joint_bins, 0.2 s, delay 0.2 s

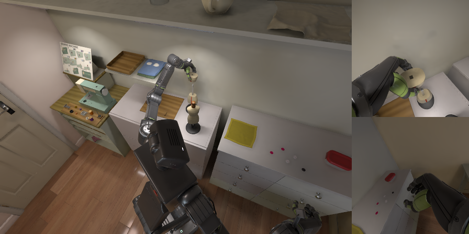R joints 5 48 49 130 53 -94 78, 404 -459 339, 70 42 -58, 51 -86 -1, 27, tips 15 26 124, 21 68 126, 4 68 125, -12 68 121, -28 71 110. L joints 69 54 -16 74 55 -94 30, 568 482 354, 16 -33 -93, -89 -45 0, 53, tips 15 -11 124, 24 -79 126, 6 -79 125, -10 -43 56, -22 -42 51. Torso joints 472. Base. Camera -50 -282 1147, 30 53 -80, 82 -57 -7

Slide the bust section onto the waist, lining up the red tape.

128 128 128 128 128 128 128 72 128 128 128 128 128 128 128 128 128 128 128 128 128 128 128 121 130 130 141 129 125 138 101 128 128 128 128 128 128 128 128 128 128 128 128 128 128 128 128 128 128 128
